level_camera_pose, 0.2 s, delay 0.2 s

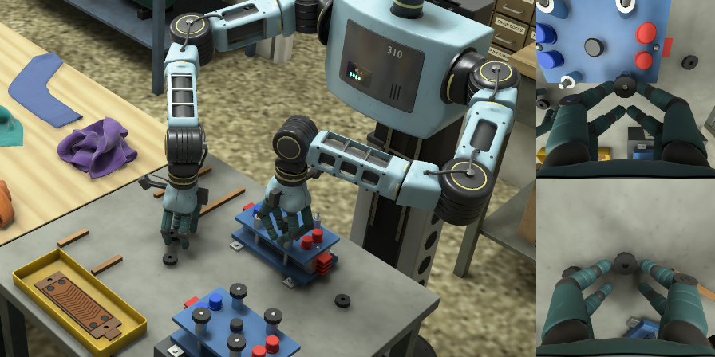R -83 1105 1329, 0 100 0, 22 0 98, 37, tips 19 -27 131, 19 27 131, -19 26 131, -19 -27 131. L 120 1014 1239, 0 100 0, 73 0 -68, 23, tips 19 19 130, 19 -20 131, -19 -8 127, -19 9 127. Base. Camera 1125, 5 58 81, 100 -9 0
R479776582500600500522500598037t500500500i500500500m500500500r500500500 L530753560500600500573500432023t500500500i500500500m500500500r500500500 B500500500

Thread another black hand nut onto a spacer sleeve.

R479777582500600500522500598023t500507500i500492500m500493500r500507500 L529753564500600500484500401007t500491498i500515495m500502500r500498500
